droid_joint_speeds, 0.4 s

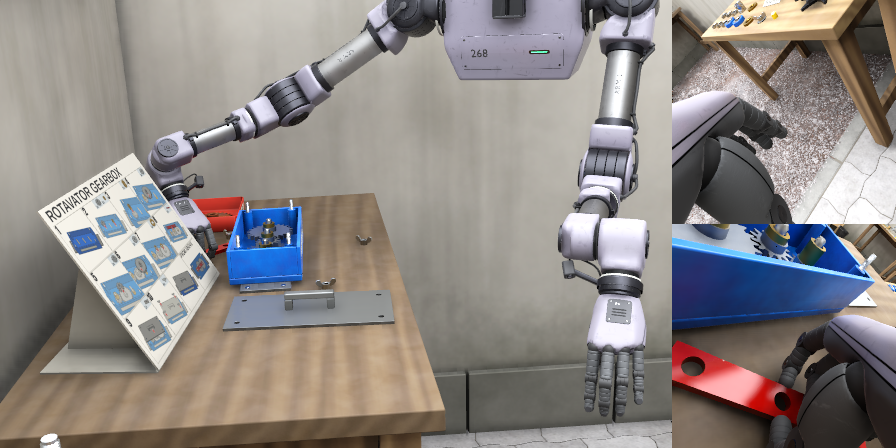R joints 13 54 50 91 -83 -100, 358 -622 822, 0 0 -100, 48 88 0, 12, tips 15 27 108, 22 65 110, 5 44 68, -11 40 60, -27 37 55. L joints 19 -3 71 -4 -53 1, 595 244 780, 0 0 -100, -100 0 0, 96, tips 15 12 123, 26 -105 124, 5 -106 125, -16 -106 122, -40 -102 103. Torso joints 498. Base. Camera 1688 321 1369, -87 -40 -29, -40 91 -5

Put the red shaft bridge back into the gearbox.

[-0.23, 0.19, 0.35, 0.25, 0.06, 0.22, 1.00, 0.000, 0.000, 0.000, 0.000, -0.002, -0.002, 0.000, 0.000, -0.007, 0.000, 0.003, -0.005, 0.000, 0.003, -0.004, 0.00, 0.00, 0.00, 0.00, 0.00, 0.00, 0.00, 0.000, 0.000, 0.000, 0.000, 0.000, 0.000, 0.000, 0.000, 0.000, 0.000, 0.000, 0.000, 0.000, 0.000, 0.000, 0.000, 0.000, 0.000, 0.000]
